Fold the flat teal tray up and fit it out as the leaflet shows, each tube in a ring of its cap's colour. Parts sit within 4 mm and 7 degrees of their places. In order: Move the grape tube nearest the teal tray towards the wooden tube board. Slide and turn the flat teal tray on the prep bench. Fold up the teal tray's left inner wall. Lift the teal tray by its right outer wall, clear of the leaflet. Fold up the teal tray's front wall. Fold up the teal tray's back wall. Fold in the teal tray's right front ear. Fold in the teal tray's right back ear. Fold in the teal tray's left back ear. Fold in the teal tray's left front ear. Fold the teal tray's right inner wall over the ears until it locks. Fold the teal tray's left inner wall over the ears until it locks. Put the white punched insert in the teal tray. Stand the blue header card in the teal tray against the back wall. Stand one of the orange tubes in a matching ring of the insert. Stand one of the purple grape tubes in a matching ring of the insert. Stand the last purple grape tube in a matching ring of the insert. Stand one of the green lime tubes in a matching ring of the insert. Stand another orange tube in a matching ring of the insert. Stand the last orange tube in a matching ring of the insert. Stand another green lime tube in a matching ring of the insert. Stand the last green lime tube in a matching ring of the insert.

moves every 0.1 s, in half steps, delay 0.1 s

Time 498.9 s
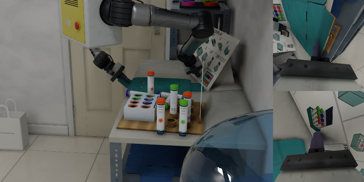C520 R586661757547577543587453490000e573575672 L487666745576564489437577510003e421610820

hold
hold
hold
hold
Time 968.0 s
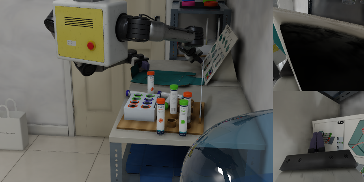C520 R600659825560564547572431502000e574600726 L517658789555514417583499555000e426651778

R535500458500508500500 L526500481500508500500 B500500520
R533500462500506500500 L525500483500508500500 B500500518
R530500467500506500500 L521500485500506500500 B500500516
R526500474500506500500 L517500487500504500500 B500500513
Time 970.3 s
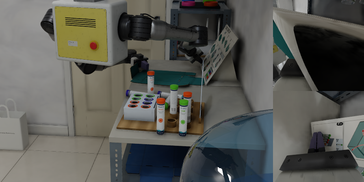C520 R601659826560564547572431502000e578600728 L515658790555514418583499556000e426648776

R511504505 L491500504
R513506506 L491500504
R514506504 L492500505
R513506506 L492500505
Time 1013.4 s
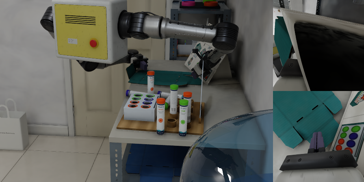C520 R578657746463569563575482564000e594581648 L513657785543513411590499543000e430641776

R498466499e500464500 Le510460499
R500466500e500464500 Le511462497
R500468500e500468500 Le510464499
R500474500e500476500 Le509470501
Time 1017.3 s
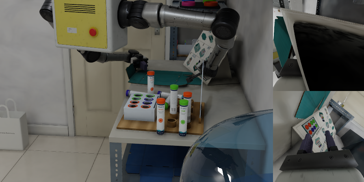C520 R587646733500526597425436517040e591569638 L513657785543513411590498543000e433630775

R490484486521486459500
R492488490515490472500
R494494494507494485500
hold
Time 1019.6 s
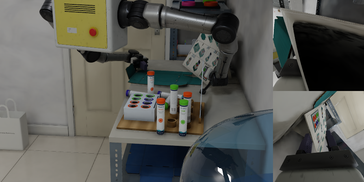C520 R599652732495515599412453503044e593575644 L513657785543513411590498543000e433630775

R516508524
R506502528
R501500529
R500500531
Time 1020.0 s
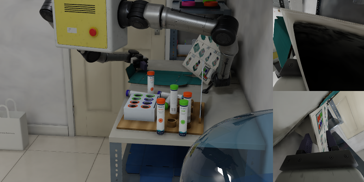C520 R601653738495515599412453503044e594578648 L513657785543513411590498543000e433630775

R501500529
R501500529
R501500529
R501500529
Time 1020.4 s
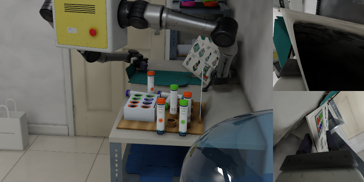C520 R601653744495515599412454503044e594580651 L513657785543513411590498543000e433630775

R501500529e503508521
R500500526500500500493e503506521
R499500516
R496500502500500500485
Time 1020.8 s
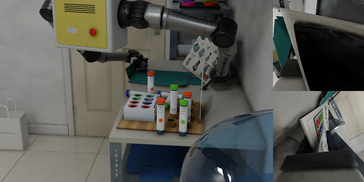C520 R601653750495515599411454503044e595581654 L513657785543513411590498543000e433630775

hold
R498500496500500500481
R497500498
R496500500500500500491
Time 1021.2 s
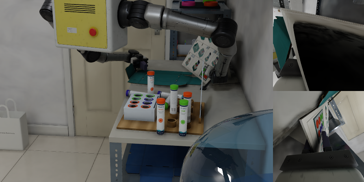C520 R601653749495515599411454503021e595581654 L513657785543513411590498543000e433630775

R497500498
R497500498500500500496
R497500498
R497500498500500500494
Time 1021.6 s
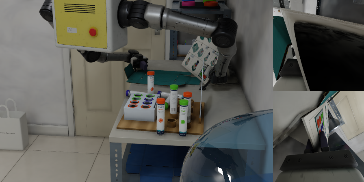C520 R600653749495515599412453502014e595581654 L513657785543513411590498543000e433630775

R497502498498500499504
R499502497498504496492
R498502496498504496495
hold
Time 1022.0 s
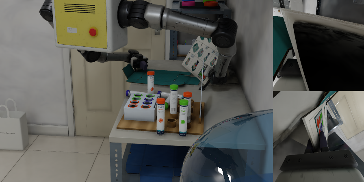C520 R599653748494513599412452501012e594581654 L513657785543513411590498543000e433630776

R498500499
R497500498
R498502499
R499502497
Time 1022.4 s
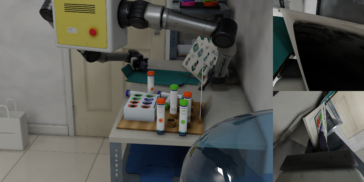C520 R598653748493513599412452500010e594581654 L513657785543513411590498543000e433630776

hold
R503502499495504497500
hold
hold
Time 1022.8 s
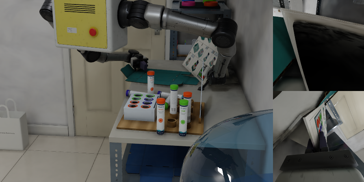C520 R597653748493513599412452500010e594581653 L513657785543513411590498543000e433630776

hold
hold
hold
hold
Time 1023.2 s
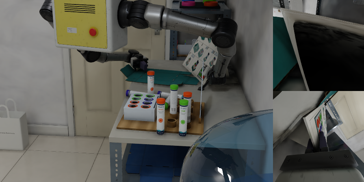C520 R597653748493513599412452500010e594581653 L513657785543513411590499543000e433630776

hold
hold
hold
hold
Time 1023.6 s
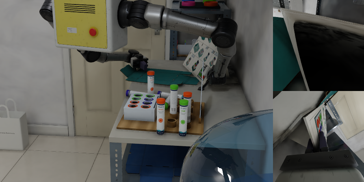C520 R597653748493513599412452500010e594581653 L513657785543513411590499543000e433630776

R503500499495504497495
hold
hold
hold
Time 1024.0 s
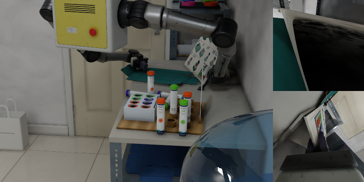C520 R597653748494514599412452501009e594581653 L513657785543514411590498543000e433630776

hold
hold
L500498500
R502504501495500497500 L497482505
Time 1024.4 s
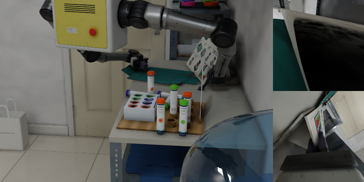C520 R597653748493513599412452500006e594581653 L513657785543514411590499543000e433630776

R500504500495496497500 L494462510
R500502500496494495500 L493448515
R500502500496492495500 L492444516
R497500501497490498500 L493448515
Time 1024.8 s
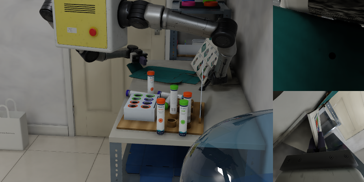C520 R597653747488514598412453496004e595581654 L511647788543513411590498543000e429630777

R497500501497490498500 L494460510
R498500499499490497500 L497478505
R498500499499492497500 L499492502
R498500499501494498500
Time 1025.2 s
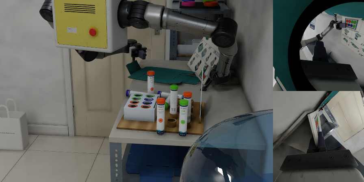C520 R597653747481515597413452491003e595581654 L511642790543513411590499543000e428630779

R498500499501498498495
hold
hold
hold
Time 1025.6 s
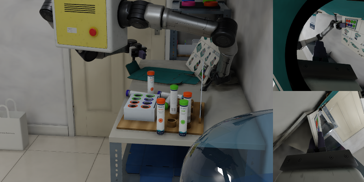C520 R597653747481515597413452490003e595581654 L511642790543513411590498543000e428630778

hold
hold
R502500501499500497500
hold
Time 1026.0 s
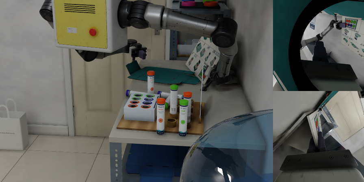C520 R597653747480515597413452490003e595581654 L511642790543513411590498543000e428630778

Re503494507
hold
R499500502e504490512
Re506484518
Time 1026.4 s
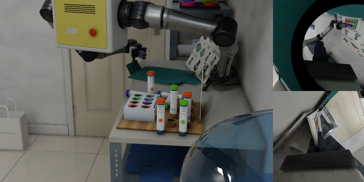C520 R597653747480514597413452489003e595580656 L511642790543513411590498543000e428630778

hold
Re504490517
Re505486522
Re505484522
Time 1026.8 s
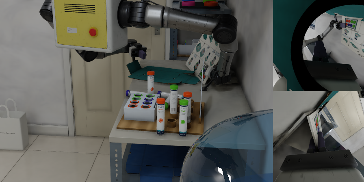C520 R597653747480514597413452489003e596577660 L511642790543513411590498543000e428630778

Re505486519
Re505484526
hold
hold
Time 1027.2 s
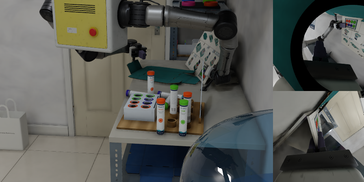C520 R597653747480514597413452489003e597574665 L511642790543513411590498543000e428630778

hold
hold
hold
hold
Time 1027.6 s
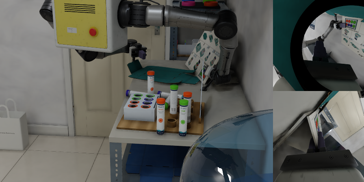C520 R597653747480514597413452489003e597574665 L511642790543513411590498543000e428630778

R499502502 L499500502
R497502505 L495500504 B500500498
R495500511498498496500 L492500505500498500500 B500500495
R495500516498496496500 L490500505 B500500493
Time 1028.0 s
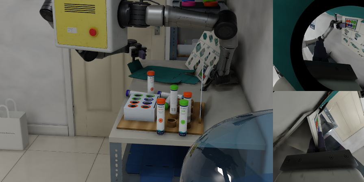C520 R597653748480514597413452489003e597574665 L510642790543513411590498543000e428630779

R493502519 L487500506500496500500 B500500491
R491502523499496497500 L485500509500496500500 B500500489
R489502526499496497500 L481500512500494500500 B500500487
R487500532498494496500 L477500514500494500500 B500500485
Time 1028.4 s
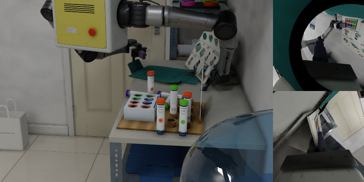C520 R597653748480514597413452489003e597575664 L511642790543513411590498543000e427632779

R485500535498494496500 L474500515500494500500 B500500484
R483502539498494496500 L473500516500494500500 B500500482
R482502541499492497500 L471500517500492500500 B500500480
R483502543499492497500e501498540 L471500517500492500500 B500500479
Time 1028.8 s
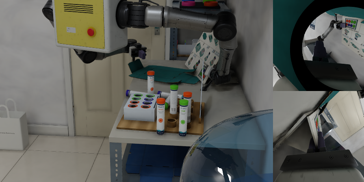C520 R597653748480514597413452489003e596576663 L510642790543513411590498543000e426634781

R482500545498492496500e501498543 L468502518500490500500 B500500478
R480500547498492496500 L467500519500490500500 B500500478
R479502548499492497500 L465500518500492500500 B500500477
R479502548499492497500 L467500519500492500500 B500500476
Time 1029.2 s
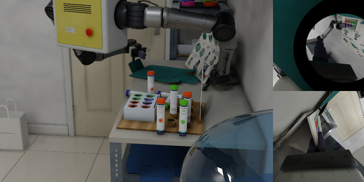C520 R597653748480514597413452489003e594576662 L510642790543513411590498543000e425637782

R479500548498492496500 L466500521500490500500 B500500476
R479500548498492496500 L466500521500490500500 B500500476
R479502548499492497500 L467500519500490500500 B500500477
R480502547499492497500 L467500519500492500500 B500500477
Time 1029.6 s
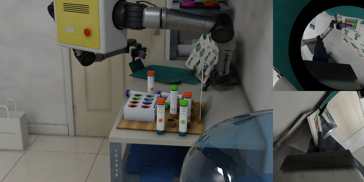C520 R597653748480514597413452489003e592578660 L510642790543513411590498543000e424639784

R482500545498492496500 L468500518500492500500 B500500478
R483500543498492496500 L470500519500492500500 B500500479
R482500541499494497500 L471500517498492499500 B500500480
R483502539499494497500e498500534 L473500516500492500500 B500500481
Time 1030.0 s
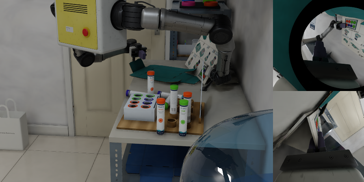C520 R597653747480514597413452489003e590579659 L511642790543513410590498543000e423640786

R485500535499494497500e498498537 L474500515500492500500 B500500483
R487500532499494497500 L478500512500494500500 B500500485
R489500529499496497500 L481500512500496500500 B500500486
R490500524499496497500 L484500511500496500500 B500500488
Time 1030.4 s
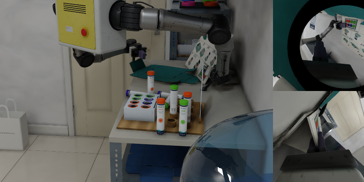C520 R597653747480514597413452489003e589579659 L511642790542513410590498543000e422641787

R493500519 L486500508500496500500 B500500490
R495502516499498497500 L490500505 B500500492
R496502510 L492500505500498500500 B500500495
R499500506 B500500497
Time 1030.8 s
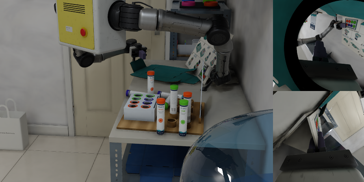C520 R597653747480514597413452489003e588580659 L511642790542513410591498542000e422641788

R499500502498500496500
hold
L500500500
hold
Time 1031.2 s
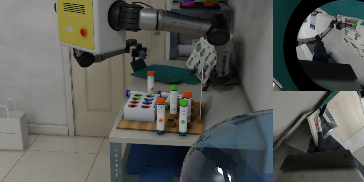C520 R597653747481514597413452489003e588580658 L511642790542513410591498542000e422641788

hold
R500500500500500500500
hold
hold
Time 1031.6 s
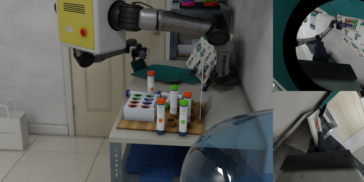C520 R597653747481514597413451490003e588580658 L511642790542513410591498542000e422641788

hold
hold
hold
hold
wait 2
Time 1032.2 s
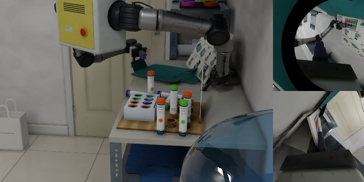C520 R597653747480514597413452490003e588580658 L511642790542513410591498542000e422641788

hold
hold
hold
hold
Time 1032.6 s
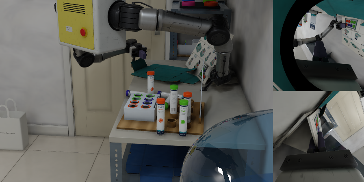C520 R597653747481514597413451490003e588580658 L511642790542513410591498542000e422641788

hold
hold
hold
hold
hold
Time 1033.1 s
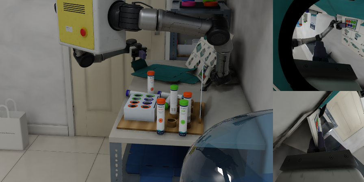C520 R597653747480514597413451489003e588580658 L511642790542513410591498542000e422641788

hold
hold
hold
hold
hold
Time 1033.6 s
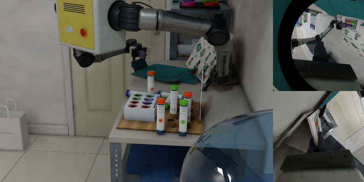C520 R597653747480514597413452489003e588580658 L511642790542513410591498542000e422641788

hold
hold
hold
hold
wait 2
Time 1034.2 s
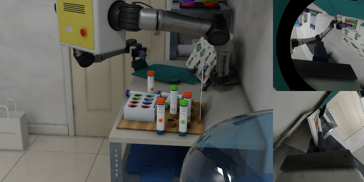C520 R597653747480514597413451489003e588580658 L511642790542513410591498542000e422641788

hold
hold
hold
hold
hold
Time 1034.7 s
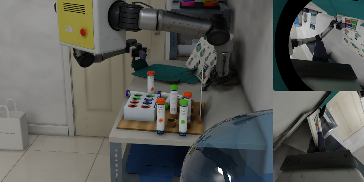C520 R597653747480514597413451489003e588580658 L511642790542513410591498542000e422641788

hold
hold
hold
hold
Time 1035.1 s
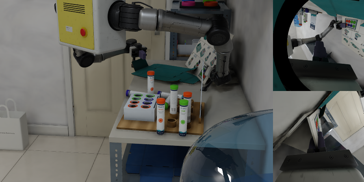C520 R597653747480514597413451489003e588580658 L511642790542513410591498542000e422641788

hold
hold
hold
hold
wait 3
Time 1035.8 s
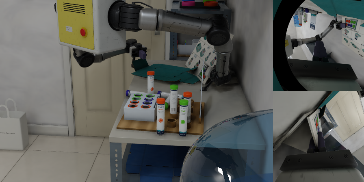C520 R597653747480514597413451489003e588580658 L511642790542513410591498542000e422641788

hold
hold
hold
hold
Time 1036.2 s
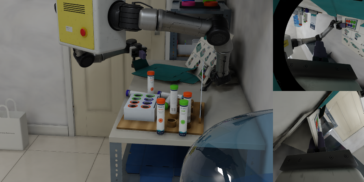C520 R597653747480514597413451489003e588580658 L511642790542513410591498542000e422641788

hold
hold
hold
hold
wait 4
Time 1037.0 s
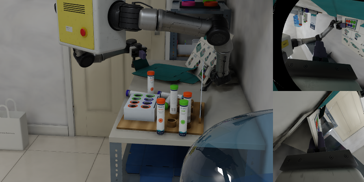C520 R597653747480514597413451489003e588580658 L511642790542513410591498542000e422641788

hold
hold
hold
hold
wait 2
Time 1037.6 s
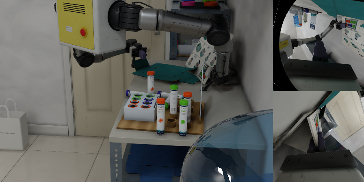C520 R597653747480514597413451489003e588580658 L511642790542513410591498542000e422641788

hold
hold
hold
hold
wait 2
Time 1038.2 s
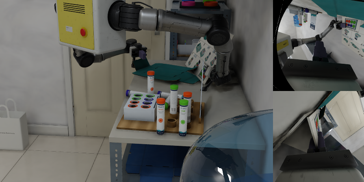C520 R597653747480514597413451489003e588580658 L511642790542513410591498542000e422641788

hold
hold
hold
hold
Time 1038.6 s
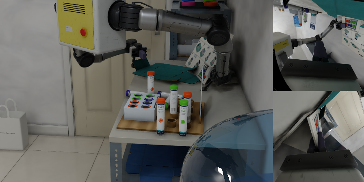C520 R597653747480513597413451489003e588580658 L511642790542513410591498542000e422641788

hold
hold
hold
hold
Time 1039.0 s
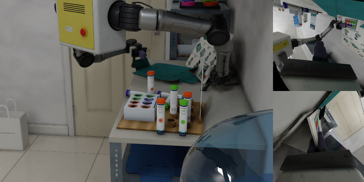C520 R597653747480513597413451489003e588580658 L511642790542513410591498542000e422641788

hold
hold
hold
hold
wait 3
